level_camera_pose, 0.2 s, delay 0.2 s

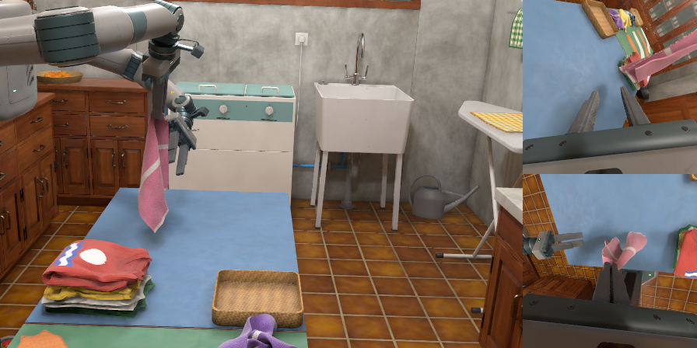R -253 315 1516, -13 93 35, -25 31 -92, 3. L -238 516 1721, 0 50 -86, -41 -79 -46, 45. Base. Camera 1476, 1 30 95, 100 -3 0
R437579629487593535475531408003 L440629680500550414459421454045 B500500500

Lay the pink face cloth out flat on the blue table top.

R437579630478593530501531405000 L441628678497540408431433473040
